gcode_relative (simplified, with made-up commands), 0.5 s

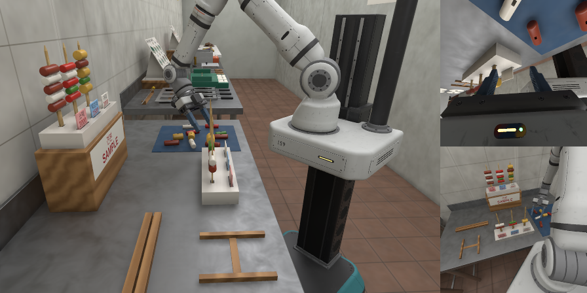R 266 -319 102, -10 64 -77, -99 -15 0, 62. Base. Camera 908 454 451, -63 -67 -39, -73 68 1

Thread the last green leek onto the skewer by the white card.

G91 G1 X-97.3 Y-48.8 Z-23.1 A-0.1 B-0.4 C-20.5 S62.1
